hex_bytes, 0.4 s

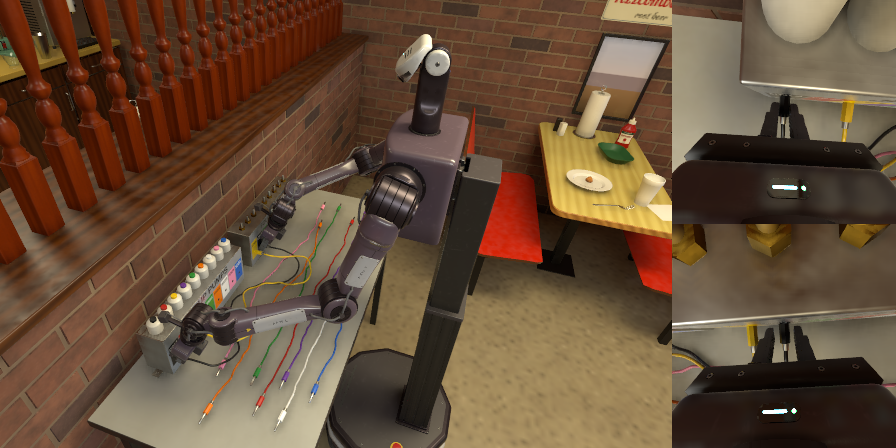R -227 1037 1246, -40 91 13, 31 0 95, 27. L -390 1036 737, -40 91 13, 31 0 95, 14. Base. Camera 1878, 3 60 80, 100 -5 0

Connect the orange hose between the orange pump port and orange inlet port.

8038007E9800800800C038067F8806800800800C03800800800
